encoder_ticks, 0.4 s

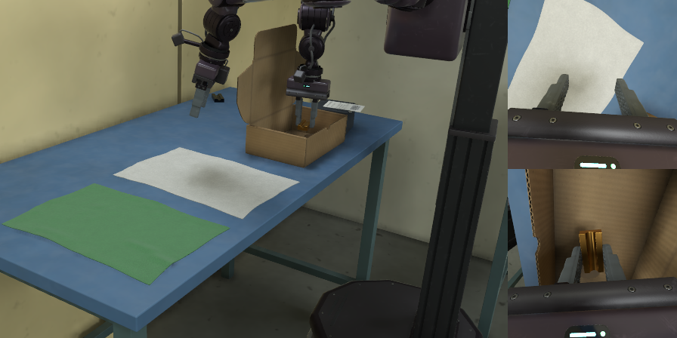R joints 94 -7 -115 99 -64 0 101, 320 87 76, 0 0 -100, 100 8 0, 28. L joints 101 74 -109 104 -68 -7 -46, 499 381 162, 26 0 -96, 25 -97 7, 64. Torso joints 771. Base. Camera -139 1624 560, 34 -87 -37, -92 -38 5
3121,1967,739,3178,1322,2049,3197,28,3194,2890,809,3234,1280,1969,1524,64,771,0,0,2048

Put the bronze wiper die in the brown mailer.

3047,1943,677,3110,1368,2003,3157,44,3194,2891,808,3235,1280,1969,1524,64,771,0,0,2048
